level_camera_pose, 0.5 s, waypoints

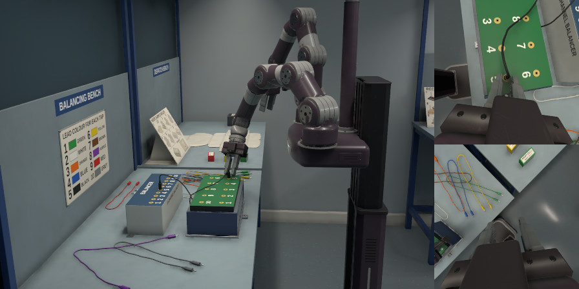R 224 365 2168, -19 97 16, 67 1 74, 50. L 42 563 1793, -23 84 -50, -91 0 42, 19. Base. Camera 696, 0 24 97, 100 2 0
R556591792481597516567501574050 L510641698477584450409500542019 B500500500

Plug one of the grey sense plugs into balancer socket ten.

R556591792481597517567500574050 L515615709469586459411489545019
